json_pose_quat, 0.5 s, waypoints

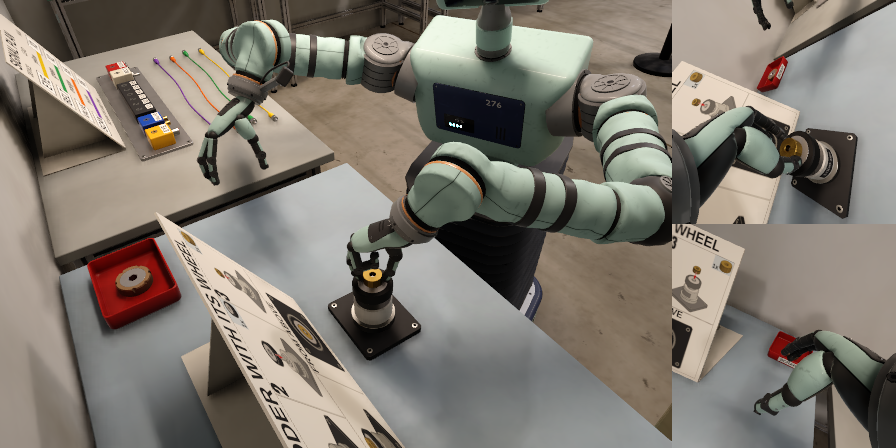R 599 -233 177, 21 35 -91, 87 -50 1, 70, tips 13 -2 105, 18 81 106, 4 81 106. L 629 36 102, 0 0 -100, -47 88 0, 13, tips 13 -23 104, 13 -58 105, 6 -37 53. Base. Camera 1042 287 619, -61 -45 -65, -55 83 -6
{"right": {"position": [0.599, -0.233, 0.177], "rotation": [0.102, -0.845, -0.492, -0.184], "gripper": 0.070, "thumb": [0.013, -0.002, 0.105], "index": [0.018, 0.081, 0.106], "middle": [0.004, 0.081, 0.106]}, "left": {"position": [0.629, 0.036, 0.102], "rotation": [0.001, 0.241, -0.971, -0.001], "gripper": 0.013, "thumb": [0.013, -0.023, 0.104], "index": [0.013, -0.058, 0.105], "middle": [0.006, -0.037, 0.053]}, "base": [0.000, 0.000, 0.000]}

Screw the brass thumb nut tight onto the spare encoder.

{"right": {"position": [0.599, -0.234, 0.177], "rotation": [0.102, -0.845, -0.492, -0.185]}, "left": {"position": [0.630, 0.035, 0.102], "rotation": [0.002, -0.194, -0.981, 0.001], "gripper": 0.000, "thumb": [0.014, -0.033, 0.101], "index": [0.015, -0.048, 0.103]}}
